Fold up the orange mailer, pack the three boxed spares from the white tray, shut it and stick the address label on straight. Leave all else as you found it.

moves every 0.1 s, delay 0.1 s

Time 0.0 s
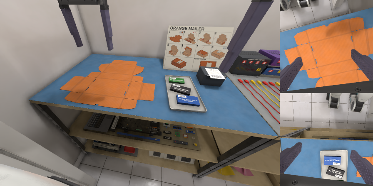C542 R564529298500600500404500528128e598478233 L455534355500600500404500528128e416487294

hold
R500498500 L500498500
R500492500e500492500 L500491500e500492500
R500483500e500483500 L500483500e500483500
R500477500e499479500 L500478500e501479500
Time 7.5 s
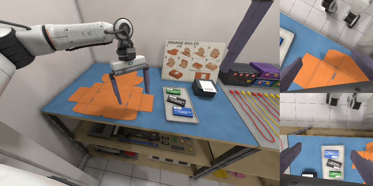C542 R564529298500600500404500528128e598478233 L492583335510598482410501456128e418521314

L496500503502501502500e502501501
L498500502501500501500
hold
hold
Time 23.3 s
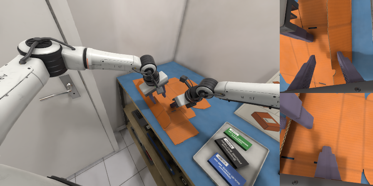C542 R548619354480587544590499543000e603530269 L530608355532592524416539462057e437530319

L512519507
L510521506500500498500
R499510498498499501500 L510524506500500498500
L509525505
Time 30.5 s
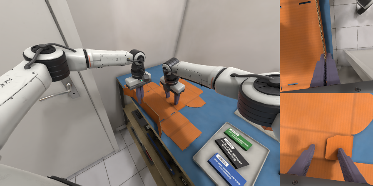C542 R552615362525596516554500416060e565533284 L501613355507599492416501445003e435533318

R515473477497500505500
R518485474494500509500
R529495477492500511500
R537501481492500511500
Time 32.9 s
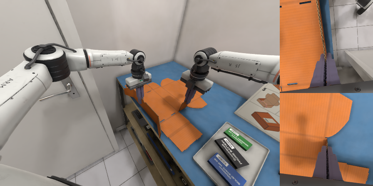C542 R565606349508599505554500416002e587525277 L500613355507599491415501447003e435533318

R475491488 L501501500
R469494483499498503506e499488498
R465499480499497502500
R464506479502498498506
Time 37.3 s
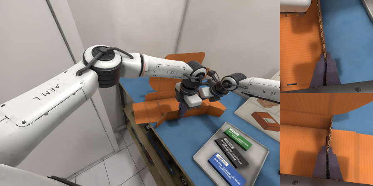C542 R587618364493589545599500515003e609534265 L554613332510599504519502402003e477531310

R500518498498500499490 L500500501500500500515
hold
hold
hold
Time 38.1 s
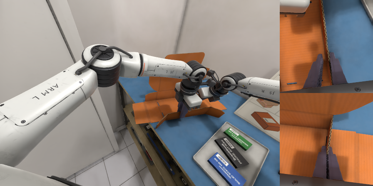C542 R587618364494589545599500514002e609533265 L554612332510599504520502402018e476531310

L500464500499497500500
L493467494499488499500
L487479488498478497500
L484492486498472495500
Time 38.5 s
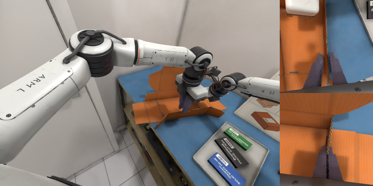C542 R587618364494589545599500514002e609534265 L550598328513599506543499410018e470521312

L483501485498470495500
L483505484498470495500
L483505484499470495500
L483504484500469495500
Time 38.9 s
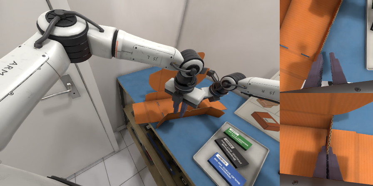C542 R587618364494589545599500515002e609534265 L543599321518598511574494434018e459513313

L483504484500469495500e490477494
L483505484501469495500
L483505484501469496500
L483504484502469496500
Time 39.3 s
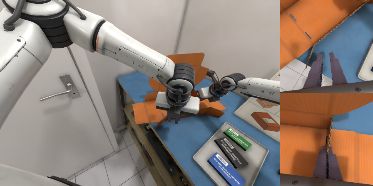C542 R587619364494589545599500514002e609534265 L534601312517596524597487480018e456504310

L484506485503469496500
L487517491502472497500
L491527498502477498500
L497532505501487499500
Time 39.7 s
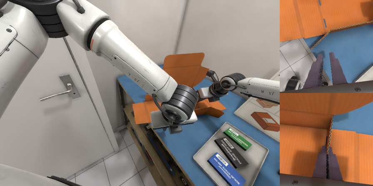C542 R587619364494589545599500514002e609534265 L529607308512594533597483515018e463501306

L499530512e511515504
L484517523e488506507
L469504531e466498509
L472498533499500500500e464498508
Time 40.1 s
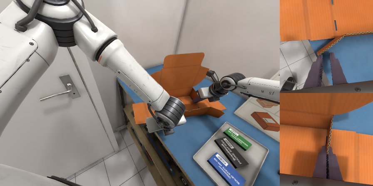C542 R587619364494589545599500515002e609534265 L521615317511594534597482518018e458504309

L484498531498500500500e473501506
L494498530497500500500e481504505
L499499529496500500500e487507505
L505499529496501501500
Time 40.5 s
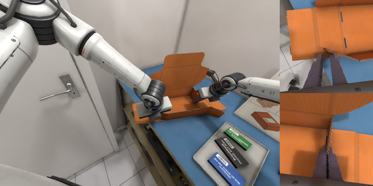C542 R587618364494589545599500515002e609533265 L517613330511595529597483519018e448505312

L513498528496501501500
L520499525496500501500
L524500521496500501500
L525500515497501501500
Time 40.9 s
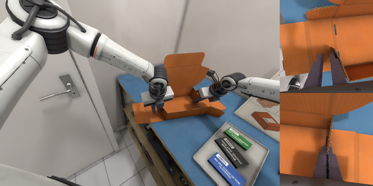C542 R587618364494589545599500514002e609533265 L525612340510597523597486519018e452512314

L525501510497501501500
L526501505496500501500
L527502500496500501500
L524503495497500501500
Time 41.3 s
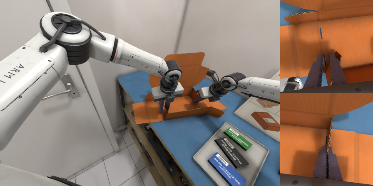C542 R587618364494589545599500514002e609533265 L537612341508598517598489519018e463518313

L521503491
L517503490
L513503490
L508502495
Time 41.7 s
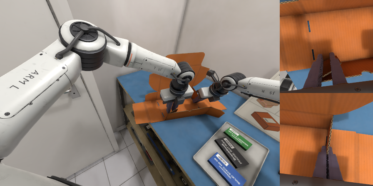C542 R587618364494589545599500514002e609533265 L543613336507598516598490519018e469520311

hold
hold
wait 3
L501503503
hold
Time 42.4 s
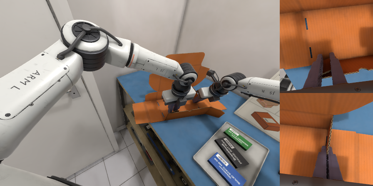C542 R587618364494589545599500514002e609533265 L543612336508598516598489519018e470520311

L501503502
hold
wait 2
L501499502
L497482503502500500500
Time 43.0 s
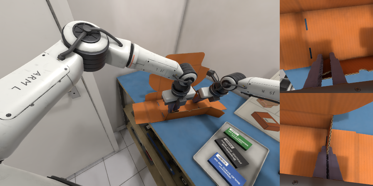C542 R587618364494589545599500514002e609533265 L543611337508598517598489519018e470520311

L491466505505500499500
L480466508508499497500
L471475513510498496500
L464487517511498497500e465471496
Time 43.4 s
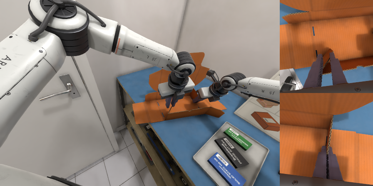C542 R587619364494589545599500515002e609534265 L533597341512594531597481518018e458507310

L461497520511498497500e466477496
L460501522511497496500e462490500
L461503525512497495500e456507506
L465504530513497495500e457518509
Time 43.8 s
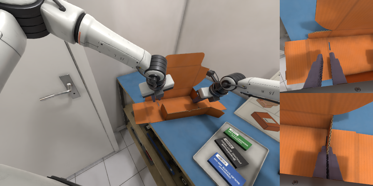C542 R587619364494589545599500515002e609534265 L517597349517587546594472518018e441502311

L470505534513496494500e460525509
L476508538510496495500e469526508
L481511538507498498500e476528507
L489508525504499500500e486520504
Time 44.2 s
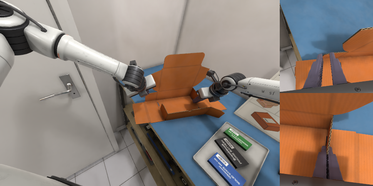C542 R587619364494589545599500515002e609534265 L506600364520577560591463517018e426514314

hold
L501501503
hold
L501504503
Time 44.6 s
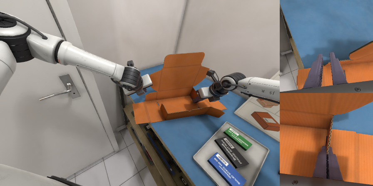C542 R587618364494589545599500515002e609533265 L505600366520577561591463517018e425516314

L504511508
L508517514
L509520516
L508520513
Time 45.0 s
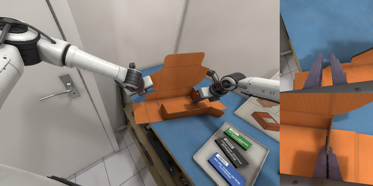C542 R587618364494589545599500515002e609533265 L507607371520577561591463517018e428520316

L505516495499500502500e512505503
L504512474498500505500e512497501
L510511466497500506500e518497501
L518514467495501506500e528498501
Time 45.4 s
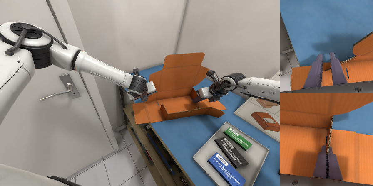C542 R587619364494589545599500514002e609534265 L510611362516579559593468518018e435521317

L530511473494501507500e538501501
L539505481494501507500e546504499
L540502492495501507500e545504496
L536501501495501507500e541506494
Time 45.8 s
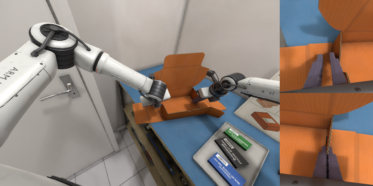C542 R587619364494589545599500514002e609534265 L525614353507584553596480519018e453522317

L530501509496501506500
L525501515498500505500
L520501519499500504500
L516501521
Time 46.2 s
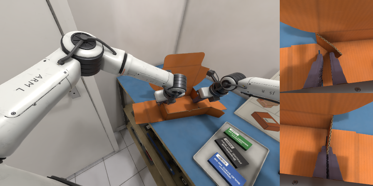C542 R587618364494589545599500514002e609533265 L536613358500587549597489519018e467526314

L510502521
L506502519
L503502512500500500500
L502498503
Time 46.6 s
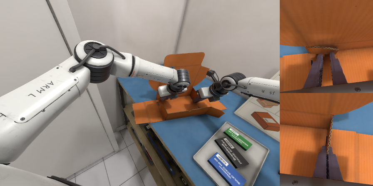C542 R587618364494589545599500514002e609533265 L539613365500587549598489519018e471530313

L501483491
L499468479
L490465475498500498500
L478471477495501496500
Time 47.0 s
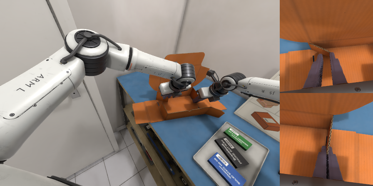C542 R587619364494589545599500514002e609534265 L536600356502588548597487519018e465520313

L464485482493501493500
L456498486491501490500e433490508
L454509487490502489500e428500504
L455516487490503489500e427509499
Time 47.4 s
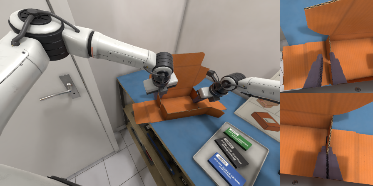C542 R587618364494589545599500514002e609533265 L517599348518591537595474518018e438515316

L457522487490503489500
L459525487491503488500
L461528487492504488500
L462528487493504488500
